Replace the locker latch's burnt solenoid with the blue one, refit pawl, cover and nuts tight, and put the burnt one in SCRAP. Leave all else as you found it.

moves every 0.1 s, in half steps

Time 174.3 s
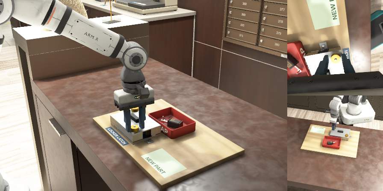C524 R490627467500600500410500457034e410528444

R494458498500488500500
R485444496500464500500
R472430490500438500526
R463414485499418502500
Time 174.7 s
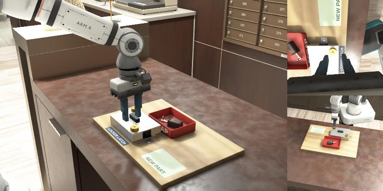C524 R487615466501600500424500435038e403525442

R461414485499418502500
R466432488502432501500
R479458492502454501500
R491482495499480502500
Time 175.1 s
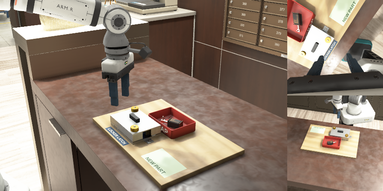C524 R480600463501600501465501406060e392523439

hold
hold
hold
hold
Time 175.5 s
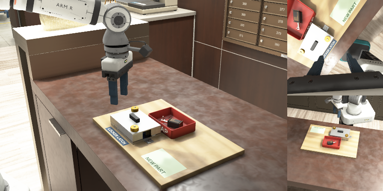C524 R480600463500600500467500406060e392523439

hold
hold
hold
hold
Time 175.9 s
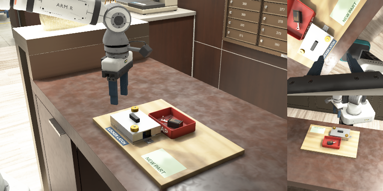C524 R480600463500600500467500406060e392523439

hold
hold
hold
hold
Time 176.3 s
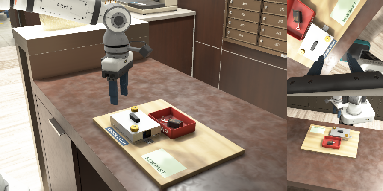C524 R480600463500600500467500406060e392523439

done
